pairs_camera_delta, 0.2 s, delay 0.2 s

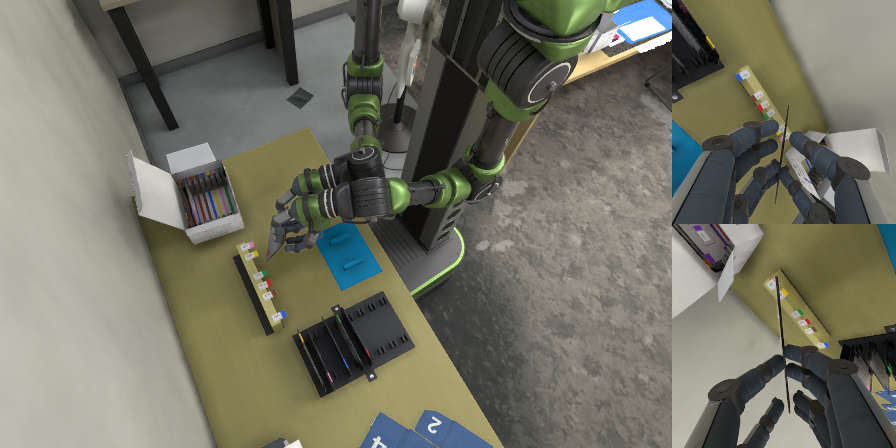R -118 -2 1047, -57 69 45, 82 44 36, 0, tips 0 -7 145, 12 8 146, -12 7 147. L -115 36 996, -57 54 62, -82 -45 -37, 11, tips 0 15 145, 12 -14 146, -12 -13 146. Base. Camera 1963, 0 -46 -89

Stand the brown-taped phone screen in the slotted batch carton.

R: position x=-5 y=-9 z=+5 rotation rx=+0.1 ry=+0.1 rz=-0.3 thumb thumb_x=+0 thumb_y=+16 thumb_z=-9 index index_x=+0 index_y=-12 index_z=-6 middle middle_x=+0 middle_y=-14 middle_z=-7 | L: position x=+15 y=-8 z=-14 rotation rx=-2.4 ry=+1.2 rz=+0.6 grip=+2 thumb thumb_x=+0 thumb_y=+1 thumb_z=+0 index index_x=+0 index_y=-1 index_z=+0 middle middle_x=+0 middle_y=-1 middle_z=+0 | base forward=+0 left=+0 turn_left=+0.0
